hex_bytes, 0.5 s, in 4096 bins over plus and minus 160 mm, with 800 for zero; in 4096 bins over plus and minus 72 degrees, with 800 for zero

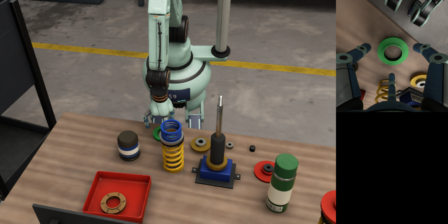R -68 1050 1132, 0 100 1, 99 0 -14, 104, tips 0 -60 147, 52 30 147, -52 30 147. Base. Camera 1097, -3 65 76, 100 4 0

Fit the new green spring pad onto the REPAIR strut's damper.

80281286280080080045F800800800800800800800800800800800800
